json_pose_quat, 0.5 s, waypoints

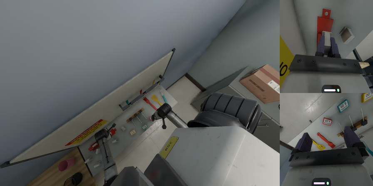R 139 -217 210, -6 21 -97, 57 81 14, 94. L 385 180 95, 0 0 -100, -98 19 1, 14. Base. Camera 197 -42 1036, 24 -27 -93, -75 -66 0
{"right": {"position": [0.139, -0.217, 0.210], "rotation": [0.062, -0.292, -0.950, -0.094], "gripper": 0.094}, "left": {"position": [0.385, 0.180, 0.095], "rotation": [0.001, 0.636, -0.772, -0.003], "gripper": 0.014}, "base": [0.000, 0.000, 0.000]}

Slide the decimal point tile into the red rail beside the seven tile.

{"right": {"position": [0.139, -0.217, 0.209], "rotation": [0.063, -0.292, -0.950, -0.095]}, "left": {"position": [0.391, 0.172, 0.046], "rotation": [0.001, 0.641, -0.768, -0.002], "gripper": 0.000}}
